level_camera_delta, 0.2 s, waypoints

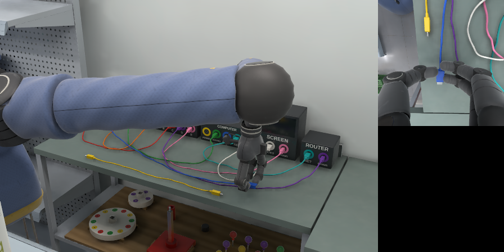R 169 783 1238, 0 100 1, 51 -1 86, 6, tips 0 -17 159, 15 7 160, -15 15 160. Base. Camera 824, -1 42 91, 100 2 0

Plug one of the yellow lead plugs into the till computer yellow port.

R496487515501485501494t500522485i500482488m500481490 B500500500
